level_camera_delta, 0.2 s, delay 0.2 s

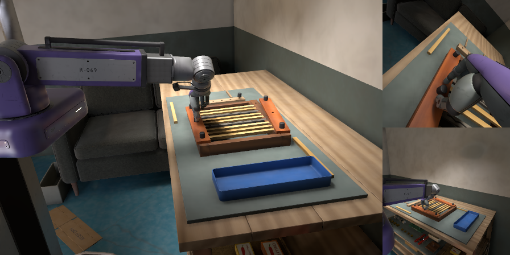R -14 439 1067, -1 100 0, -13 0 99, 11, tips 15 27 122, 15 70 123, 6 36 86, -8 31 79, -18 32 70. Base. Camera 521, -3 41 91, 100 7 0

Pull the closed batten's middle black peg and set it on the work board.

R500502500500500500493t500506500i500496500m500500500r500500500l500500500 B500500500
